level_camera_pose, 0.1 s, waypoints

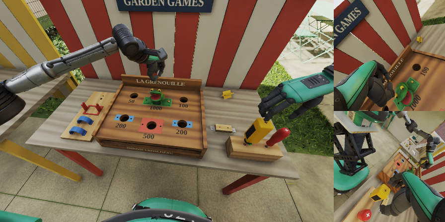R 341 312 243, -1 100 0, -100 -1 -2, 64, tips 15 7 124, 21 86 125, 4 86 125, -12 88 122, -27 86 110. L -42 323 464, 3 100 7, -49 8 -87, 1, tips 17 -34 106, 18 -57 108, 6 -44 71, -10 -41 63, -21 -40 57. Base. Head 8 45. Camera 1334, -1 76 65, 100 1 0
R585578311499600500400499498064t500500500i500500500m500500500r500500500l500500500 L490581366503600507451508413001t500500500i500500500m500500500r500500500l500500500 B500500500 E500500

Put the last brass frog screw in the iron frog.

R585578311500600500400500498065l499503499 L467585372503600507460508409001t500499500i500502500m500500501r500501500l501500501 E500499
